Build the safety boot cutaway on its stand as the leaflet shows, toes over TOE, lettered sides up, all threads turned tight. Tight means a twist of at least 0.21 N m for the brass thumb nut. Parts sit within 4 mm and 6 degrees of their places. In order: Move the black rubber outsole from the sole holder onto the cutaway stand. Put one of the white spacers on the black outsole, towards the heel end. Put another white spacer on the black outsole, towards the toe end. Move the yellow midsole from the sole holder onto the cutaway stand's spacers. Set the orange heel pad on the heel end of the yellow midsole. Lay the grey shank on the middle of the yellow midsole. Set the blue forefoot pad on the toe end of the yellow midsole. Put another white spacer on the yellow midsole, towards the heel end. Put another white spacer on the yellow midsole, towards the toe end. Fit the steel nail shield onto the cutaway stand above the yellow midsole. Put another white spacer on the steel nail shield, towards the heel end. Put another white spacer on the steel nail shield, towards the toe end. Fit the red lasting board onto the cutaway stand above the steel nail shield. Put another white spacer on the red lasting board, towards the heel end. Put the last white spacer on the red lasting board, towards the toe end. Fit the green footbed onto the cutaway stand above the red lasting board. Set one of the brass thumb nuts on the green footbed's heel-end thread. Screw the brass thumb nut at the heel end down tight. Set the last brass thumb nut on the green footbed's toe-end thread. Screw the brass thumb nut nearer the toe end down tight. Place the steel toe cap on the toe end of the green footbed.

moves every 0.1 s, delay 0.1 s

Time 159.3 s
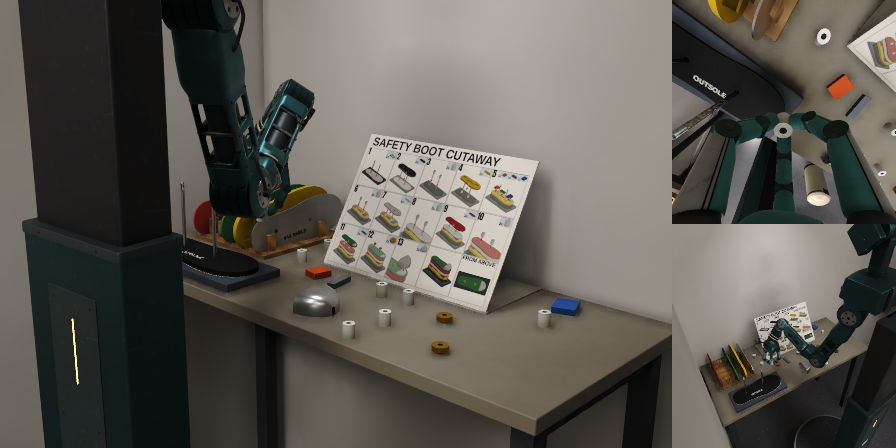C516 R466613685494600503578507438016t500483652i513508652m486508652e464588617

R456470537501493500500i487491492m512492493
R454469532501492499500i487491492m512492493
R452468527500490498500i487491492m512492493
R449469522499489497500i488491492m512492493
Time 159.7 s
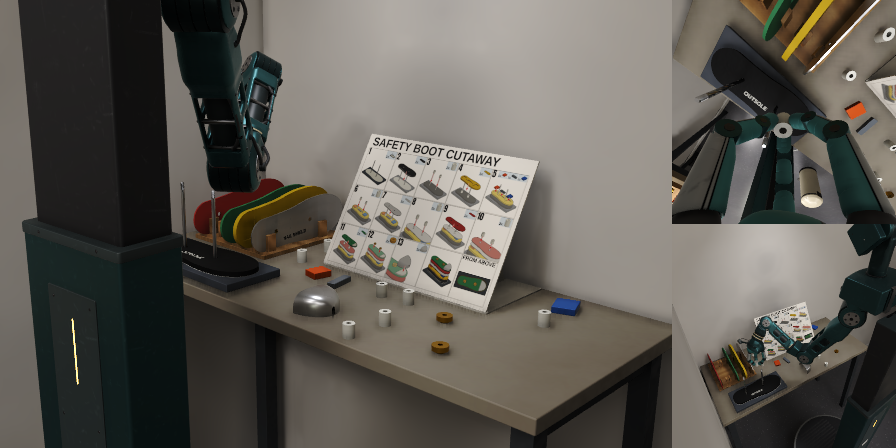C516 R450603699494600504583507445016t500483652i513508652m486508652e459580633

R451475516498489497500i488491492m512492493
R457483509498490497500i488491493m512492493
R469494504499492498500t500512494i488491493m511492493
R482503501499495499500i488491493m511492493
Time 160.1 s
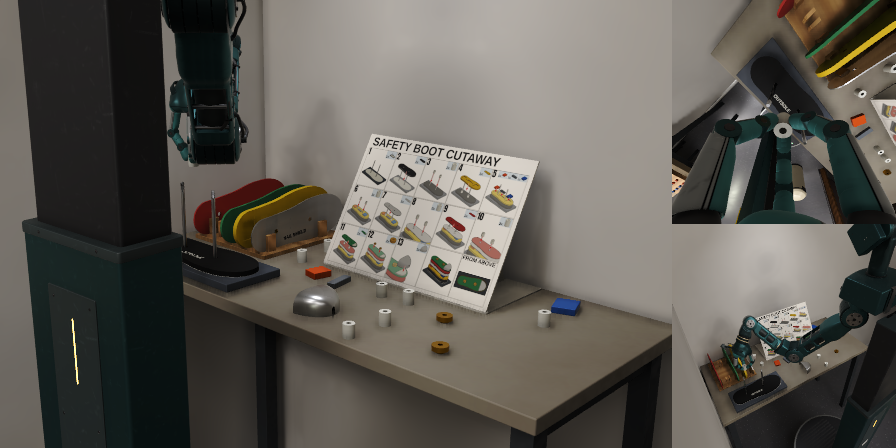C516 R428591707499600501592501460016t500483652i513508652m486508652e450571646

R492507500499497500500i488491493m511492493
R498505500t500511495i488491493m511492494
Ri488491493m511492494
R500501500i488491493m511492494
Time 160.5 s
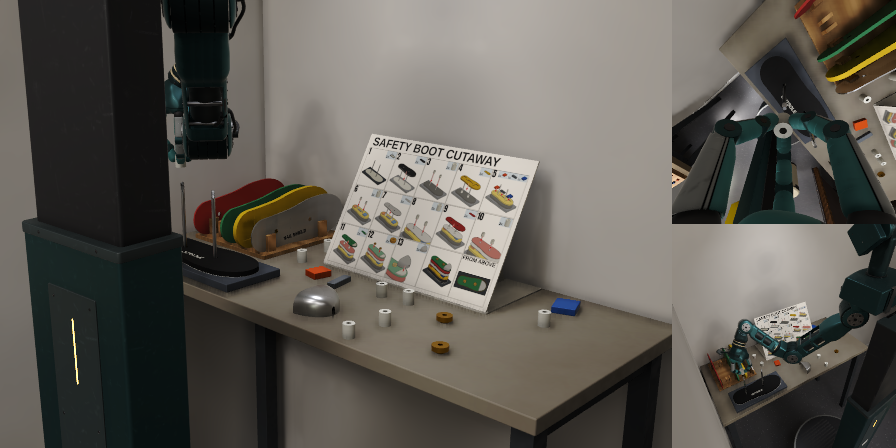C516 R423592708500600500594500465016t500484652i513508652m486508652e447570646

Ri488491493m511492493
Ri488491493m511492493
Ri488491493m511491493
Ri488491493m511492494
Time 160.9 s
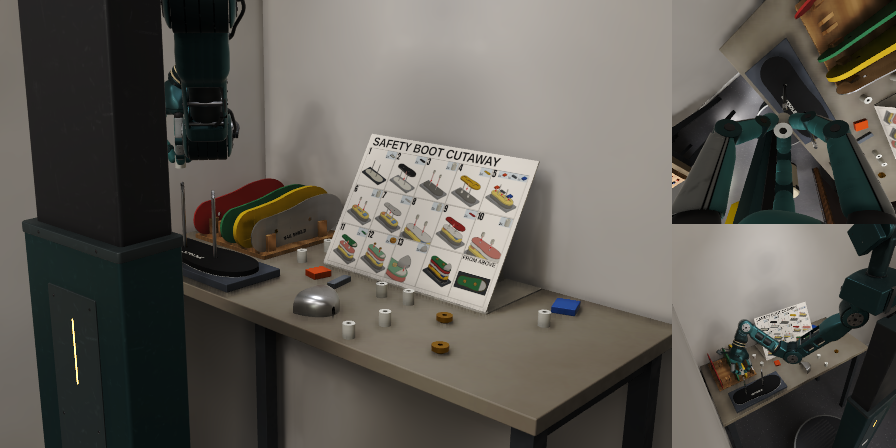C516 R423593708500600500594500465016t500484652i513508652m486508651e447570646

Ri488491493m511492494
Ri488491493m511491494
Ri488490493m511491494
R500504500i488490493m511491494
R501511501i489490493m511491493
